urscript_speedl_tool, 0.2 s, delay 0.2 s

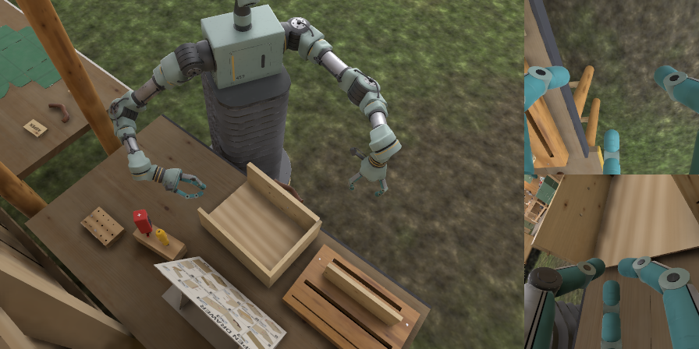R -213 1277 706, 93 33 -17, -35 92 -15, 16, tips 0 -16 147, 14 8 147, -14 8 147. L 398 1165 670, 1 100 -1, 27 1 96, 89, tips 0 53 147, 45 -26 146, -45 -26 147. Base. Camera 2141, 2 86 52, 100 -2 0

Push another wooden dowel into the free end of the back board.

speedl(in_tool([0.043, 0.177, -0.176, -0.64, -0.40, -0.45]), a=5) # right
rq_move(226) # right
set_thumb([0.000, 0.000, 0.000]) # right
set_index([0.000, 0.000, 0.000]) # right
set_middle([0.000, 0.000, 0.000]) # right
speedl(in_tool([0.001, 0.001, 0.001, 0.00, 0.00, 0.00]), a=5) # left
rq_move(94) # left
set_thumb([0.000, 0.000, 0.000]) # left
set_index([0.000, 0.000, 0.000]) # left
set_middle([0.000, 0.000, 0.000]) # left
set_base([0.000, 0.000, 0.00])
